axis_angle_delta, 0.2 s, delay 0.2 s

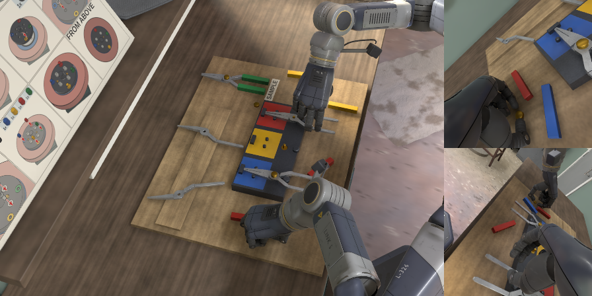R 403 -111 69, 4 0 -100, 3 100 0, 18, tips 15 30 124, 24 63 125, 6 63 126, -10 40 66, -21 39 60. L 437 188 9, 0 0 -100, -100 -1 0, 9, tips 18 -30 107, 18 -64 108, 6 -44 74, -10 -40 66, -21 -39 59. Base. Camera 267 815 1094, 24 -59 -77, -95 -32 -5

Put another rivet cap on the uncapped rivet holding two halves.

right gripper: 1.8; thumb: 0.0 0.0 0.0; index: 0.0 0.0 0.0; ring: 0.0 0.0 0.0; little: 0.0 0.0 0.0
left position: 0.0 0.0 0.0; gripper: 0.2; thumb: 0.0 -0.3 -0.1; index: 0.0 0.8 0.0; middle: 0.0 0.0 0.0; ring: 0.0 0.0 0.0; little: 0.0 0.0 -0.1
base: 0.0 0.0 0.0
